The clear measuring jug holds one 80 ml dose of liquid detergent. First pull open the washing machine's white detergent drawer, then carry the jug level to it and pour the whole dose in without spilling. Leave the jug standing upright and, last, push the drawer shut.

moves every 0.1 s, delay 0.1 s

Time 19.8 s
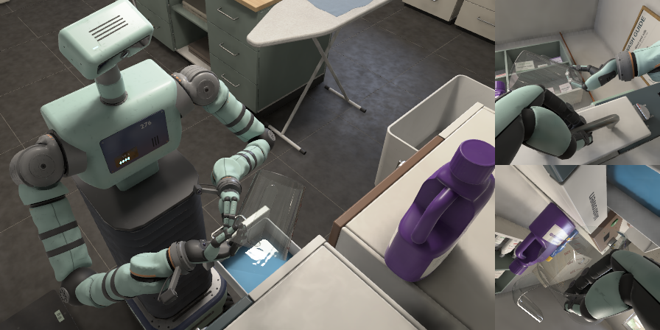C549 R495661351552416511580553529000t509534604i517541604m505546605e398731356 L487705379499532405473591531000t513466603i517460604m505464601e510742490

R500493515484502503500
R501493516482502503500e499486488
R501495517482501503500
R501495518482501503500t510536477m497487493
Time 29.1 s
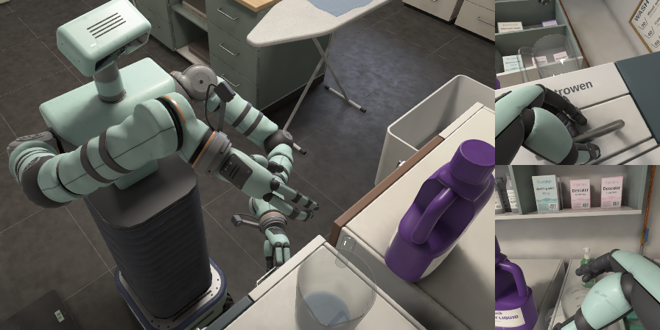C549 R516617342572564527544489411079t513494604i518585606m504586606e415636359 L514704349494544410463582543020t513481605i518442605m504455599e523724467

L502499505t500515500i500473497m496446499
L500498511t500501500i500488499m496457500
L499495519t500499500i500501500m496467498
L498491528t500503499m496473495
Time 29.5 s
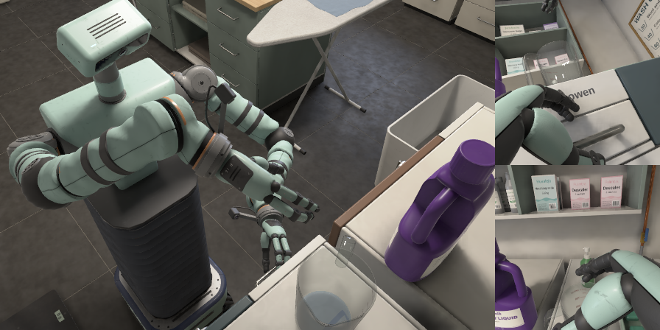C549 R517617340572564528544489411079t513494604i518585606m504586606e415636359 L513702355494544410462582543060t513489605i518421605m502413604e525723473

L495486538t500511499i500500501m498486496e513487531
R496496504 L493482545t500516500i500492500m502502501
L494484538t500517499i500491500m503508504
R496498503 L495490526501500500500i500492499m503509504
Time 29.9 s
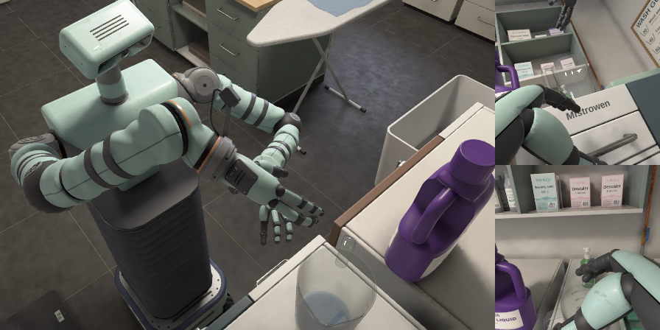C549 R517617341572564527544489411079t513494604i518585606m504586606e415636358 L512695371494545411462582543081t513505605i518415605m502404603e529718486

L497495513i500495499m501506503
hold
hold
Lm500501500
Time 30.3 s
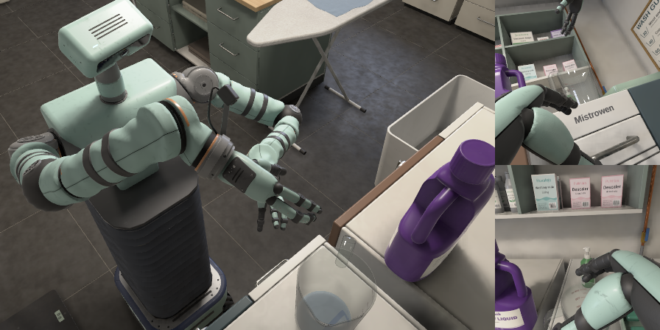C549 R517618340572564528544489411079t513494604i518585606m504586606e415636358 L511695374494545411462581544081t513510603i518411604m503410606e530717489

hold
R497497502
L498498501
L497497501
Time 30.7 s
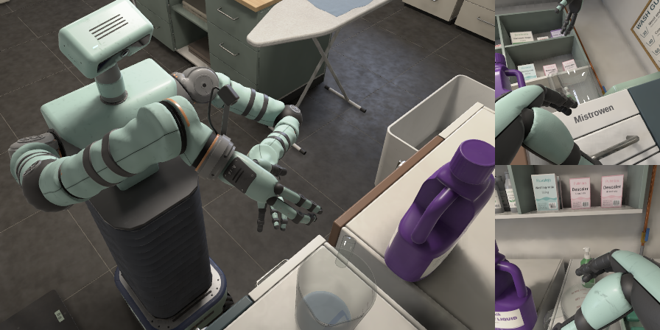C549 R517617341572564527544489411079t513494604i518585606m504586606e415636358 L511694374494545411462581544081t513510603i518411604m503410605e530717489

hold
hold
hold
hold
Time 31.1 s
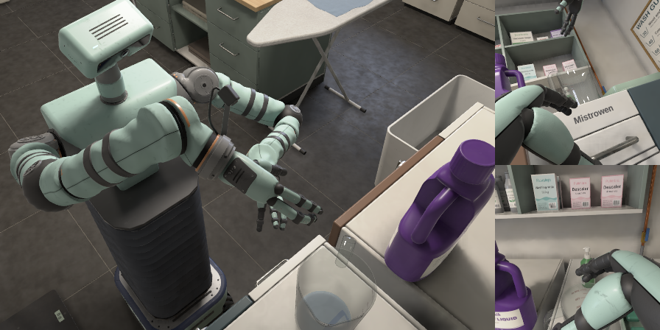C549 R517617340572564528544489411079t513494604i518585606m504586606e415636358 L511694374494545411462581544081t513510603i518411604m503410605e530717489

hold
hold
hold
hold
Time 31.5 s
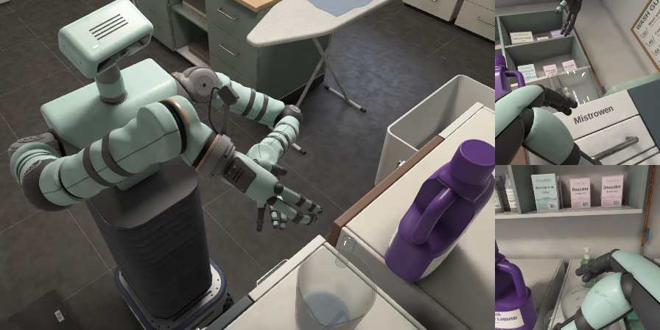C549 R517617341572564527544489411079t513494604i518585606m504586606e415636358 L511694374494545411462581544081t513510603i518411604m503410605e530717489

hold
hold
hold
hold
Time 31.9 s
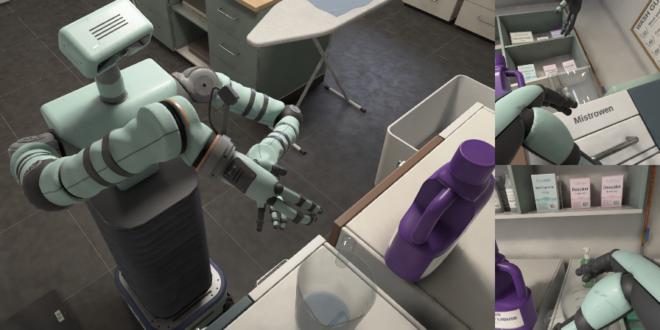C549 R517617340572564527544489411079t513494604i518585606m504586606e415636358 L511694374494545411462581544081t513510603i518411604m503410605e530717489

done
